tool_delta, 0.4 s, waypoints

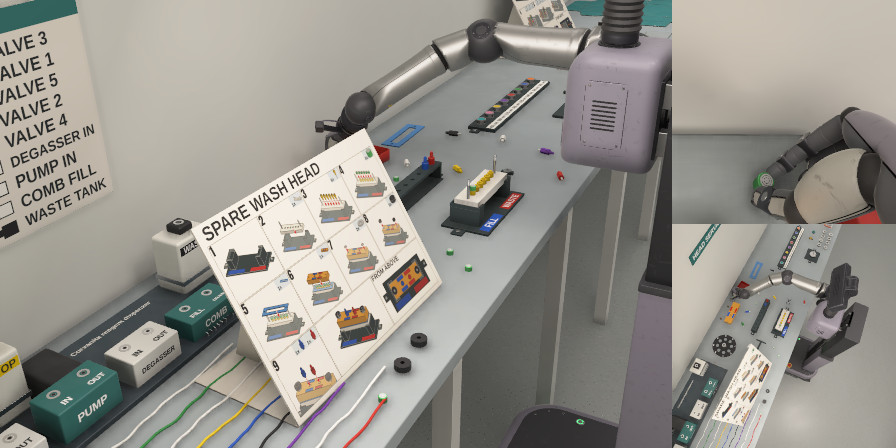R -52 698 1665, -25 97 -6, -23 0 97, 2, tips 13 28 104, 13 48 105, 6 37 56, -8 34 50. Base. Camera 711, -2 45 89, 100 5 0

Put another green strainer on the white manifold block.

R497503477501500497498t500507498i501494498m500500497r500501498 B500500500
